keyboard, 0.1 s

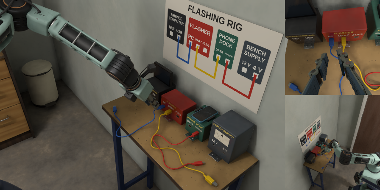R 33 648 814, 37 83 43, 75 0 -66, 26. Camera 745, 0 60 80, 100 0 0

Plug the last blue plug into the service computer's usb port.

> a18 w4 q6
